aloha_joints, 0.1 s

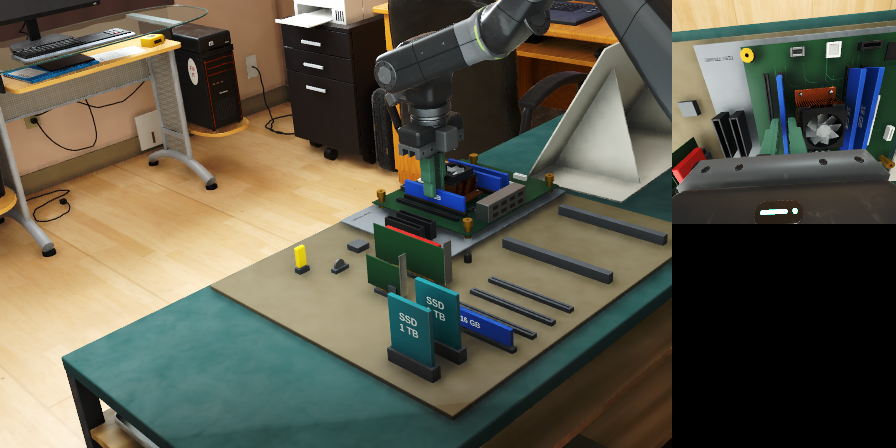R joints -1 56 57 0 67 2, 705 -51 64, 0 0 -100, -1 -100 0, 11. Torso joints 475. Base. Camera -230 970 670, 69 -58 -43, -68 -73 -10
[-0.023, 0.984, 0.988, -0.003, 1.169, 0.032, 0.10, 0.475, 0.000, 0.000, 0.000]

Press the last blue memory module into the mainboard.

[-0.024, 0.984, 0.989, -0.003, 1.169, 0.032, 0.10, 0.475, 0.000, 0.000, 0.000]
